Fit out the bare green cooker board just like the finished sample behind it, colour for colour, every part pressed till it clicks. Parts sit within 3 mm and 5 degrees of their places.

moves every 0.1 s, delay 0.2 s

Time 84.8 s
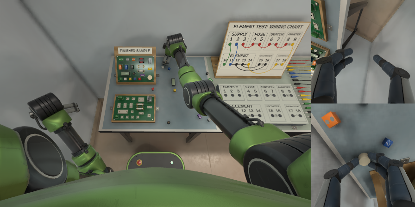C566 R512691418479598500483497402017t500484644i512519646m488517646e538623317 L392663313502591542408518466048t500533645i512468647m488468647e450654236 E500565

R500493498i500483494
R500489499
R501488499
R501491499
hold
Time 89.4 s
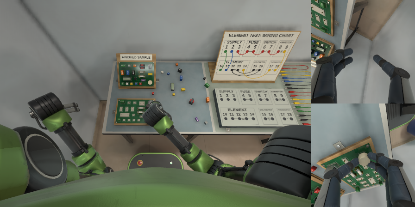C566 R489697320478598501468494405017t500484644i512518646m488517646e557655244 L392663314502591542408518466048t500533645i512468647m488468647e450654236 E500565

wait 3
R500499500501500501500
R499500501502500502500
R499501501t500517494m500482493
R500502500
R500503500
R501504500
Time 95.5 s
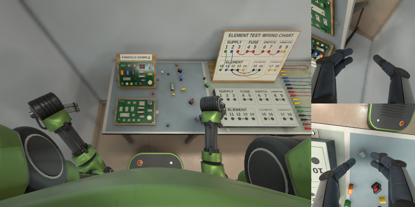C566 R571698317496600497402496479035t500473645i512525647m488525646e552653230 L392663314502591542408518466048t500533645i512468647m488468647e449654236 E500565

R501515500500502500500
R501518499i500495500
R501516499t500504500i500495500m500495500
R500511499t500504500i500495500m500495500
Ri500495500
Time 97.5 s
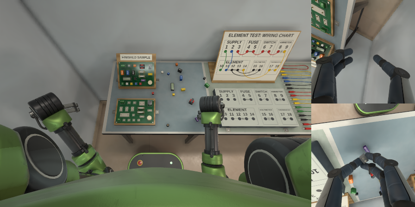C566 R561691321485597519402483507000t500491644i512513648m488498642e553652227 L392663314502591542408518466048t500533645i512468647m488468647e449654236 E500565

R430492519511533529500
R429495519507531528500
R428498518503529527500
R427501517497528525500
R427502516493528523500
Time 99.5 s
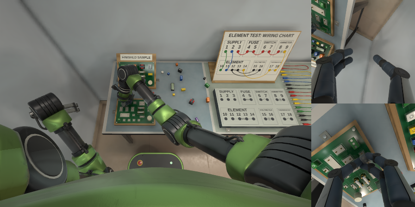C566 R456697344500599511545490589000t500490644i512513648m488498642e520639287 L392663314502591542408518466048t500533645i512468647m488468647e450654236 E500565

hold
Ri500476488
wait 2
R501500498505503503500
R501500497509506505500
R501500497508505504500
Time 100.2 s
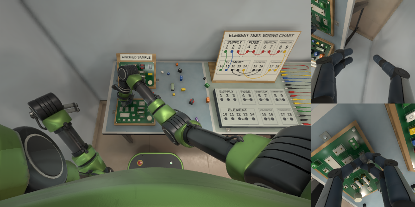C566 R456697344500599511545490589000t500490644i512512647m488498642e520639287 L392663314502591542408518466048t500533645i512468647m488468647e450654236 E500565

R501499498504503502500
hold
hold
hold
hold
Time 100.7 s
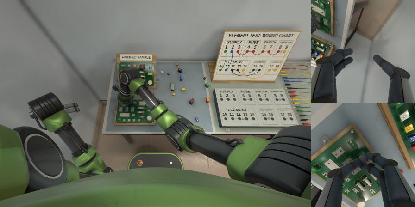C566 R456697344496598519550485585000t500490644i512512647m488498642e523643283 L392663314502591542408518466048t500533645i512468647m488468647e450654236 E500565

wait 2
R501501499501500501500
R501504499
R501506499t500512495i500476487
R501506499
hold
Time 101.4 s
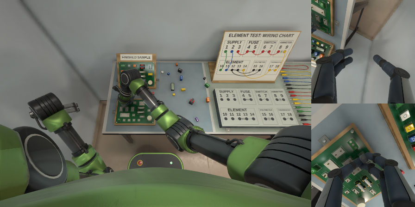C566 R456697344496598520550485585000t500490644i512512647m488498642e524643282 L392663314502591542408518466048t500533645i512468647m488468647e450654236 E500565

hold
hold
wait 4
R500501499t500520490i500470483m500492495
R500503499t500524487i500468481m500489493
R501504499i500467480m500489493
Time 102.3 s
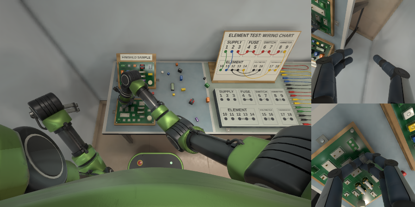C566 R456699344496598520551485585000t500490644i512512647m488497642e524643282 L392663314502591542408518466048t500533645i512468647m488468647e450654236 E500565

R501505499m500490494
R501507499
R501509499
R501511499
R502512499
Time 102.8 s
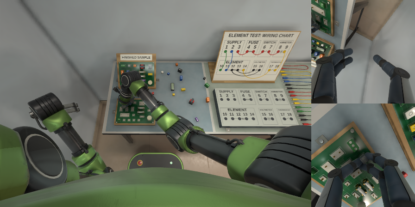C566 R456700344495598520551485585000t500491644i512512647m488495640e524643282 L392663314502591542408518466048t500533645i512468647m488468647e450654236 E500565

Rt500526484i500472487
R502511499
hold
R502510500
hold
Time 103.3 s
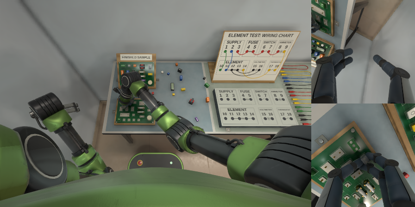C566 R455701344495598521551485585000t500493642i512514648m488495640e524643283 L392663314502591542408518466048t500533645i512468647m488468647e450654237 E500565

hold
R502504500500500500500t500512494i500484494m500495498
R501500499t500500501i500499500m500499500
R501499499t500499500i500501500m500501500
R501499499t500498500i500502500m500503500
R501498499t500497499i500503499m500504500
R501496499t500491501i500507499m500515503
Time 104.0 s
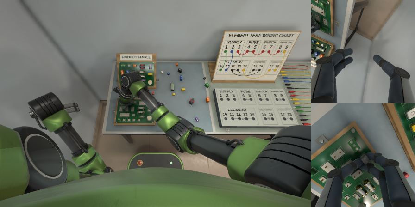C566 R456701344495598521551484585000t500492642i512516648m488496641e524643281 L392663314502591542408518466048t500533645i512468647m488468647e450654236 E500565

R500490499t500485502i500512498m500521505
R501484500501499500500t500487503i500509499m500523506
R507476504503497501500t500491502i500504499m500521504
R515471509506494500500t500495501m500512502
R529470518513489500500t500497501i500499500m500505501
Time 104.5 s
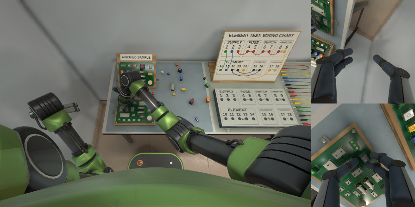C566 R456698343495598521550484585024t500479644i512526647m488514644e524643281 L392663314502591542408518466048t500533645i512468647m488468647e450654236 E500565

R541473527519485498500
R551479534522483497500
R554484538522482495500
R556489541522482493500
R556492542521482491500
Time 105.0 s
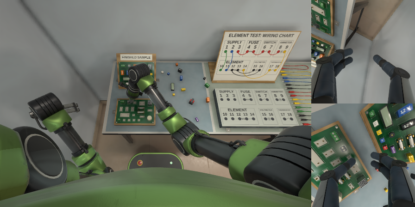C566 R469686354490591540535466587035t500474645i512526647m488525647e531647278 L392663314502591542408518466048t500533645i512468647m488468647e450654236 E500565

R556494543520482488500
R555496545518482486500
R553500547516481484500
R552503548513479481500
R550506550511476478500
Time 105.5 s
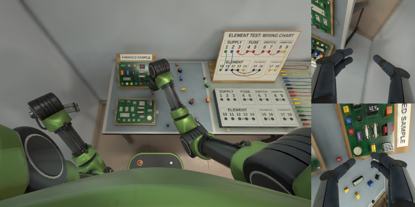C566 R493682374486576563503436577035t500473646i512526647m488525647e539649277 L392663314502591542408518466048t500533645i512468647m488468647e450654236 E500565

R548508552508475476500
R546511554505473474500
R544514555503472473500
R542518555500471471500
R539521553498471471500
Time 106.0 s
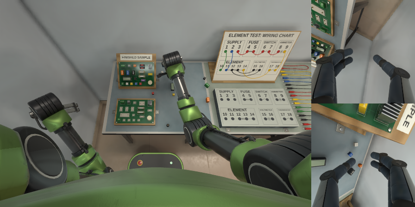C566 R515685398484570569455432558035t500473646i512526647m488525647e541645288 L392663314502591542408518466048t500533645i512468647m488468647e450654236 E500565

R533521546496474474500
R526520536496478479500
R517515524497484485500
R510511513499490490500
R504505506500495495500
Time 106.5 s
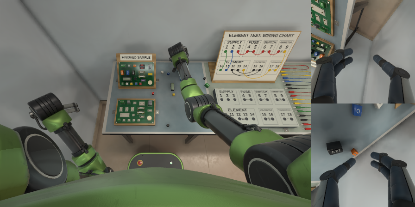C566 R532694420486579560413461531035t500473646i512526647m488525647e541631308 L392663313502591542408518466048t500533645i512468647m488468647e450654235 E500565

R502502501
hold
hold
hold
hold
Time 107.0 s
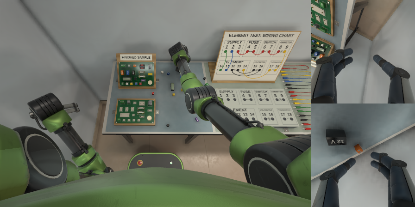C566 R534697424487581558408469523035t500473646i512526647m488525647e541627313 L392663313502591542408518466048t500533645i512468647m488468647e450654235 E500565

hold
R500506499499499500500t500505500i500495500m500495500
R501513499
R501517499t500505500i500495500m500495500
R501516498500499500500t500505500i500495500m500494500
R500510498t500505500i500495500m500495500
Rt500505500i500495500m500494500
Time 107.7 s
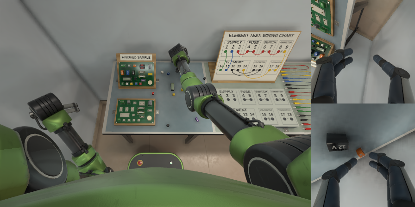C566 R534701424487581557407470522026t500478646i512522647m488521647e540625315 L392663313502591542408518466048t500533645i512468647m488468647e450654235 E500565

Rt500505500i500495500m500494500
Rt500505500i500495500m500494500
Rt500505500i500495500m500494500
Rt500504500i500495500m500494500
Rt500499500i500499500m500494500
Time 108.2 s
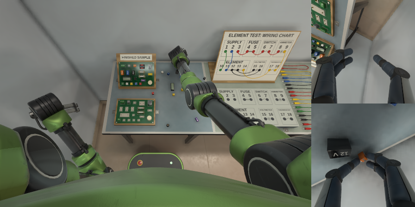C566 R534704424487581557407470522011t500486645i512515647m488513647e540624316 L392663313502591542408518466048t500533645i512468647m488468647e450654236 E500565

R501498499t500499500m500494500
R501493499t500507497i500493497m500495497
R500485498t500515494i500488495m500492495
R495476492499497500500t500520490i500484493m500489493
R488470484498493501500t500512495i500487495m500495497
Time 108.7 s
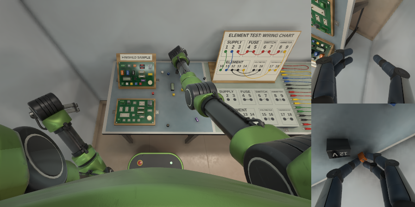C566 R534703424487581557407470522005t500487645i512513647m488505647e540624315 L392663313502591542408518466048t500533645i512468647m488468647e450654235 E500565

R478467470497486502500i500485494m500497499
R469469459497479502500t500511495i500482493m500498499
R462473450497474503500t500513494i500481492m500496499
R458477446498471503500t500514493i500480491m500495498
R457482444498470503500
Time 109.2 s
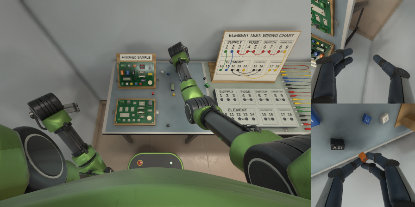C566 R527691415477583552405469508000t500491644i512514647m488501643e541636303 L392663313502591542408518466048t500533645i512468647m488468647e450654235 E500565

R455485444499469503500m500496498
R454489444500469503500
R453492444500469503500
R452497445500469502500
R451501447501469502500
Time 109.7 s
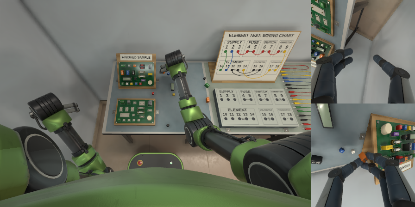C566 R507683390454582534413465467000t500492644i512514647m488500643e542647284 L392663314502591542408518466048t500533645i512468647m488468647e450654236 E500565

R449507449501470502500
R448512450501470502500
R447517452501471501500
R449521455501473501500i500479490
R455523462501477501500
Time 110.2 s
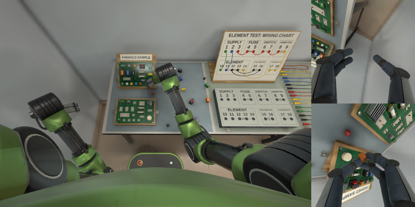C566 R484684365442581509439464430000t500492644i512514647m488500643e542651271 L392663314502591542408518466048t500533645i512468647m488468647e450654236 E500565

R464522469500482501500
R476517478500487501500
R485512486500492501500m500497499
R493506493
hold
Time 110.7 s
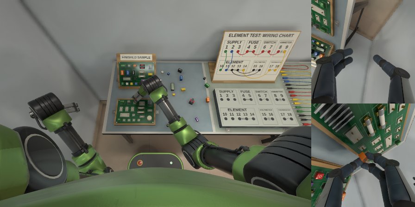C566 R465694348442581490466464413000t500492644i512514647m488500643e540652267 L392663314502591542408518466048t500533645i512468647m488468647e450654236 E500565

hold
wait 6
R501502501497499498500
R501504502495499497500i500478490m500498499
R500504502495499497500
R500503501
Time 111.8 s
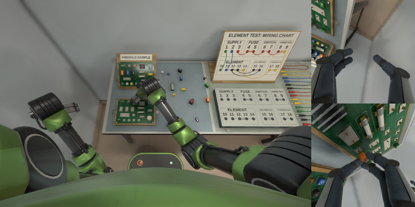C566 R464696347442581487469464412000t500492644i512514647m488500644e539651268 L392663314502591542408518466048t500533645i512468647m488468647e450654236 E500565

R501504499
R501504499
R501503499
hold
hold
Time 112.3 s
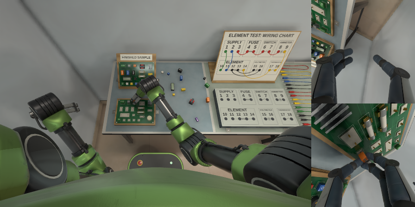C566 R464698347445581483469460414000t500492644i512514647m488500644e538651270 L392663314502591542408518466048t500533645i512468647m488468647e450654236 E500565

Rt500513494i500477489
hold
hold
hold
R501500499t500521488i500471484m500492496
R501503499t500524486i500469482m500489495
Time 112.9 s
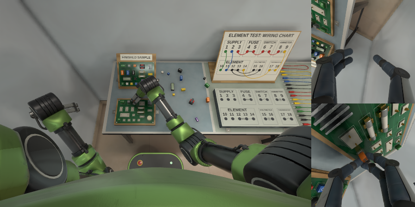C566 R464699347445581483469461414000t500491644i512514647m488500644e538651270 L392663314502591542408518466048t500533645i512468647m488468647e450654236 E500565

R501505499t500525485i500468481m500489494
R501506499t500524486i500469482m500486491
R501507499t500523487i500468482
R501509499
R501510499
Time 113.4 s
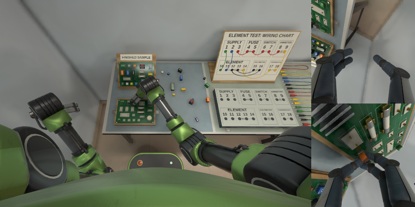C566 R463700348444581483469461414000t500493643i512514647m488498642e538651270 L392663314502591542408518466048t500533645i512468647m488468647e450654236 E500565

R501511498
R501511498t500524485i500472487
hold
hold
hold
R501505498t500517490i500477491m500491495
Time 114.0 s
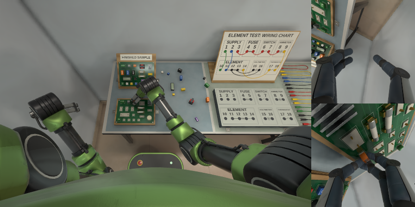C566 R463700348444581483469460414000t500495642i512516647m488497641e537650271 L392663314502591542408518466048t500533645i512468647m488468647e449654237 E500565

R501500499500499500500t500506497i500492498m500497499
R501499499t500499500i500501500m500501500
R500498499t500498500i500502500m500502500
R500497499501500500500t500497500i500502500m500503500
R500495498t500497499i500503499m500504500
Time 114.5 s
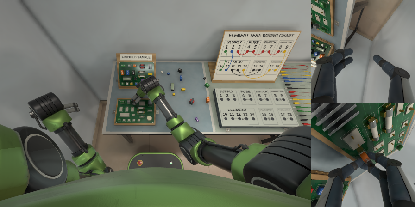C566 R464700348444581482470460414000t500493642i512519648m488498642e538650271 L392663314502591542408518466048t500533645i512468647m488468647e450654236 E500565

R501490499t500486502i500511499m500520503
R502485500t500484503i500510499m500521504
R509477504501499498500t500486503i500505500m500520504
R519472509501499496500t500492502i500499500m500512502
R534471519501498492500
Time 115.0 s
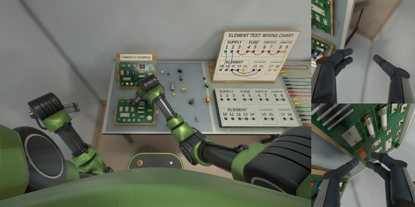C566 R464696348444581483470461413025t500480644i512528647m488516645e538651271 L392663314502591542408518466048t500533645i512468647m488468647e450654236 E500565

R546474527501497489500m500504501
R555480534501495487500t500499500
R557486539502494486500t500499500
R555493545503491486500
R551499550504489486500
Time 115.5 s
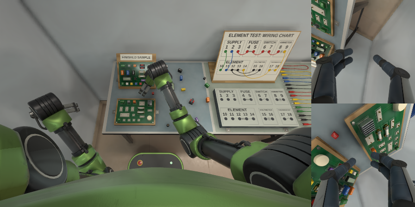C566 R482685359457589482469467411034t500474646i512526647m488525647e538649277 L392663314502591542408518466048t500533645i512468647m488468647e450654236 E500565

R544507555505486487500
R538513559505485489500
R529519562506487491500
R521522563507490493500
R511523555507495496500
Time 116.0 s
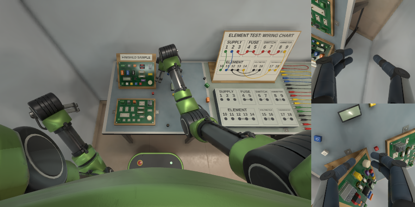C566 R503688384479596482482478404035t500474646i512526647m488525647e538641293 L392663314502591542408518466048t500533645i512468647m488468647e450654236 E500565

R503520545506500500500
R499515532505503502500
R497510520504504502500
R497505509
hold
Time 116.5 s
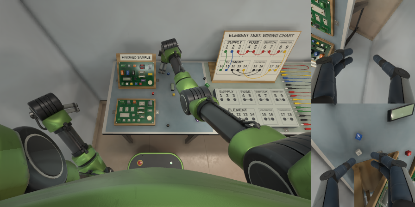C566 R507697406483598488485485402035t500474646i512526647m488525647e536627312 L392663313502591542408518466048t500533645i512468647m488468647e450654235 E500565

R499500500501501501500
hold
hold
R500500499500500500500
hold
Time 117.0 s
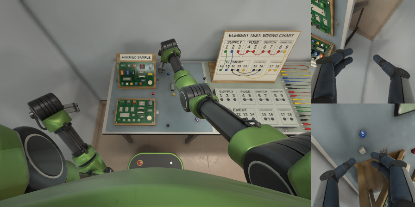C566 R506698408481598490483487402035t500474646i512526647m488525647e535624314 L392663313502591542408518466048t500533645i512468647m488468647e450654235 E500565

hold
hold
R502506497t500505500i500495500m500495500
R503514495500501500500
R503518495t500505500i500495500m500495500
R502516497t500505500i500495500m500495500
